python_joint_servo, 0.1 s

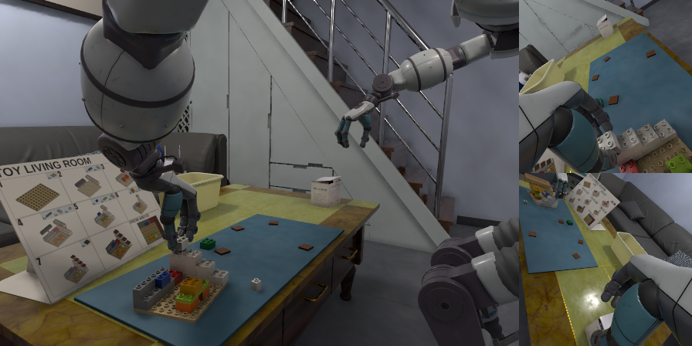R joints 80 97 -68 119 106 -34 -36, 542 -458 276, 0 0 -100, 70 71 0, 50, tips 22 23 153, 30 93 155, 6 93 154. L joints 108 67 -107 93 126 -37 -77, 652 369 106, 1 -2 -100, -28 96 -2, 27, tips 21 -34 153, 33 -82 154, 9 -81 155. Torso joints 288. Camera 105 865 369, 55 -82 -16, -83 -56 1
right.servo_j([1.404, 1.689, -1.184, 2.071, 1.842, -0.599, -0.629])
right.gripper.move(0.050)
right.move_thumb(0.022, 0.023, 0.153)
right.move_index(0.030, 0.093, 0.155)
right.move_middle(0.006, 0.093, 0.154)
left.servo_j([1.882, 1.177, -1.861, 1.621, 2.193, -0.648, -1.339])
left.gripper.move(0.027)
left.move_thumb(0.021, -0.034, 0.153)
left.move_index(0.033, -0.082, 0.154)
left.move_middle(0.009, -0.081, 0.155)
torso.move(0.288)

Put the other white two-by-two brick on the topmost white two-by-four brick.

left.servo_j([1.878, 1.174, -1.859, 1.619, 2.183, -0.649, -1.352])
left.gripper.move(0.013)
left.move_thumb(0.021, -0.043, 0.151)
left.move_index(0.033, -0.079, 0.154)
left.move_middle(0.009, -0.076, 0.153)
